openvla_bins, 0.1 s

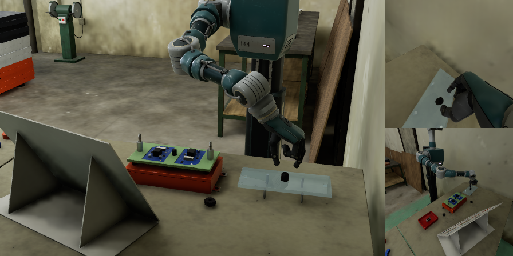R 249 90 1214, -1 93 37, 97 10 -21, 20, tips 14 22 124, 15 72 126, 6 43 74, -10 41 66, -21 39 60. Base. Camera 624, 0 -93 -37

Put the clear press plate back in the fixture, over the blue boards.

128 131 129 128 128 128 53 128 128 128 128 128 128 128 128 128 128 128 128 128 128 128 128 128 128
